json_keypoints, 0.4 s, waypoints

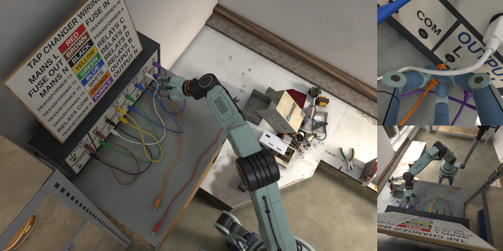R 686 -276 60, 79 19 -58, 27 -96 4, 4, tips 0 -12 146, 3 2 142, -10 9 147. Base. Camera 298 244 1246, 16 -36 -92, -84 -54 7
{"arm": {"points": [591.0, -298.9, 130.2, 682.6, -264.3, 59.9, 688.9, -287.0, 60.9], "thumb": [0.0, -12.0, 146.2], "index": [3.4, 1.9, 142.1], "middle": [-9.9, 9.1, 146.6]}, "base": [0.0, 0.0, 0.000]}

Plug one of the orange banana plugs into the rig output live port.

{"arm": {"points": [597.1, -300.9, 131.2, 688.6, -267.3, 60.5, 694.1, -286.5, 61.3], "thumb": [0.0, -7.0, 144.2], "index": [4.4, 2.9, 143.1], "middle": [-4.0, 2.1, 143.6]}, "base": [-0.4, -0.4, 0.000]}
